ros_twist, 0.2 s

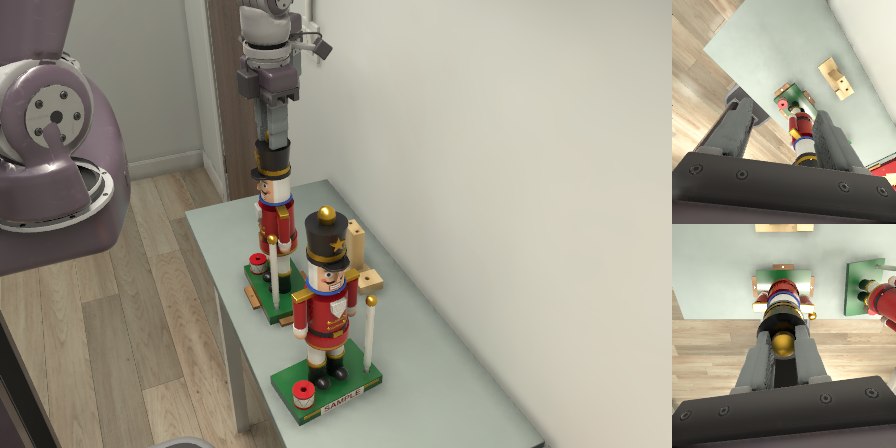R 381 10 337, 0 0 -100, 18 -98 0, 26. L 441 164 360, 1 1 -100, 64 -77 0, 67. Base. Camera 116 -797 780, 34 73 -59, 91 -42 1

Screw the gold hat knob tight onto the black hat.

right_twist: {linear: {x: -0.003, y: 0.001, z: 0.001}, angular: {x: 0.04, y: -0.02, z: -2.17}}
right_gripper: {position: 0.019}
left_twist: {linear: {x: 0.000, y: 0.000, z: 0.000}, angular: {x: 0.00, y: 0.00, z: 0.00}}
left_gripper: {position: 0.067}
cmd_vel: {linear: {x: 0.000, y: 0.000}, angular: {z: 0.00}}
